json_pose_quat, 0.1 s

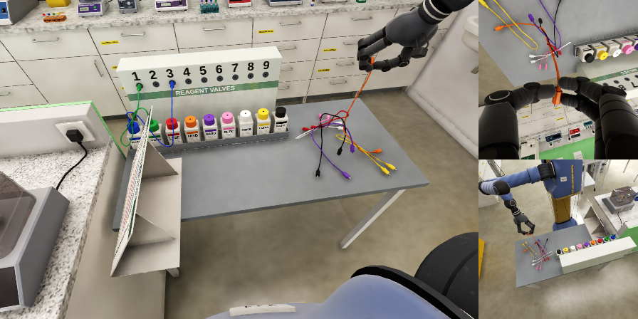R 653 -561 1166, 43 10 -89, 26 94 24, 5, tips 0 -16 157, 15 9 160, -15 14 159. Base. Camera 128 -28 1508, 62 -16 -77, -25 -97 -1
{"arm": {"position": [0.653, -0.561, 1.166], "rotation": [0.212, 0.156, 0.961, 0.089], "gripper": 0.005, "thumb": [0.000, -0.016, 0.157], "index": [0.015, 0.009, 0.160], "middle": [-0.015, 0.014, 0.159]}, "base": [0.000, 0.000, 0.000]}

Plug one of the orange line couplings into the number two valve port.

{"arm": {"position": [0.654, -0.556, 1.210], "rotation": [0.237, 0.087, 0.960, 0.124], "gripper": 0.000, "thumb": [0.000, -0.006, 0.151], "index": [0.015, 0.001, 0.155], "middle": [-0.015, 0.005, 0.155]}}
